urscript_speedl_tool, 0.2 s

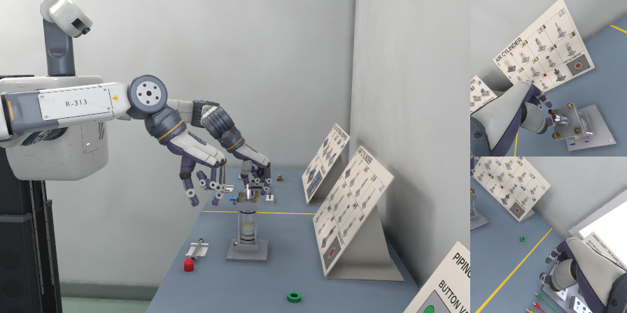R -60 245 783, 0 100 0, 100 0 9, 12, tips 15 28 124, 16 66 126, 7 44 74, -10 40 66, -22 39 60. L 58 341 1165, 1 100 -1, -100 1 -9, 8, tips 15 -30 124, 16 -63 125, 6 -43 73, -10 -40 66, -21 -40 59. Base. Camera 517, 0 20 98, 100 1 0

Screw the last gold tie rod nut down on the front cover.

speedl(in_tool([0.000, 0.000, 0.000, 0.00, 0.00, 0.00]), a=5) # right
rq_move(223) # right
set_thumb([0.000, 0.000, 0.000]) # right
set_index([0.000, 0.000, 0.000]) # right
set_middle([0.000, 0.000, 0.000]) # right
set_ring([0.000, 0.000, 0.000]) # right
set_little([0.000, 0.000, 0.000]) # right
speedl(in_tool([0.000, 0.000, -0.002, 0.00, 0.02, -0.36]), a=5) # left
rq_move(248) # left
set_thumb([0.000, -0.021, 0.000]) # left
set_index([0.001, 0.014, 0.000]) # left
set_middle([0.000, 0.000, 0.000]) # left
set_ring([0.000, 0.000, 0.000]) # left
set_little([0.001, 0.004, 0.005]) # left
set_base([0.000, 0.000, 0.00])
